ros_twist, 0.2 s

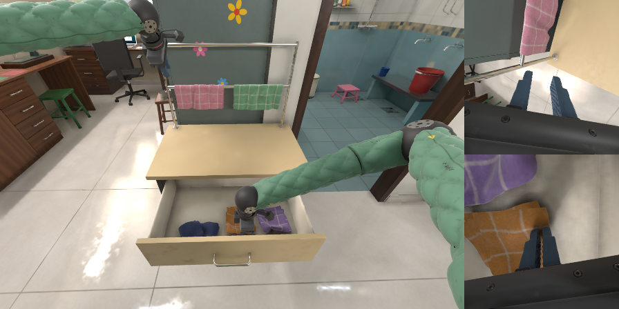R 544 -49 646, 5 1 -100, -100 -3 -5, 6. L 925 258 1149, 56 2 -83, -83 -2 -56, 28. Base. Head 0 39. Camera 149 2 1362, 77 0 -64, 0 -100 0

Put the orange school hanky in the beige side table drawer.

right_twist: {linear: {x: -0.001, y: -0.006, z: 0.073}, angular: {x: 0.00, y: 0.00, z: 0.00}}
right_gripper: {position: 0.008}
left_twist: {linear: {x: 0.000, y: 0.000, z: 0.000}, angular: {x: 0.00, y: 0.00, z: 0.00}}
left_gripper: {position: 0.028}
cmd_vel: {linear: {x: 0.000, y: 0.000}, angular: {z: 0.00}}
head: {pan: 0.00, tilt: 0.00}
